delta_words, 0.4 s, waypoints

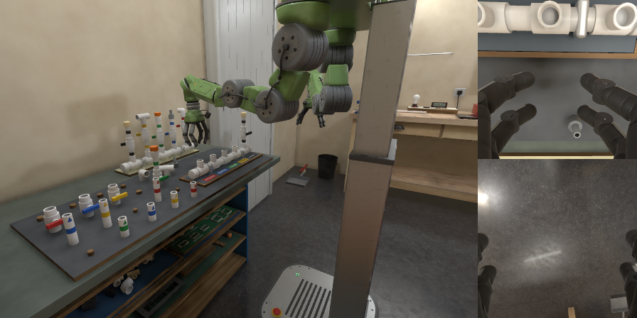R 415 253 1420, 0 100 0, -74 0 67, 126, tips 18 -74 147, 18 74 147, -18 74 147, -18 -74 147. L -195 272 1089, 5 100 -6, -55 -2 -83, 43, tips 18 29 147, 18 -29 147, -18 -29 147, -18 29 147. Base. Camera 417, 0 31 95, 100 2 0

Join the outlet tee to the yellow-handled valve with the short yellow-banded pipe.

R right 0m500500500 L left 88 down 30 near 51 tipaway 1 ccw 34 tipleft 3 open 1t500500500i500500500m500500500r500501500 B500500500
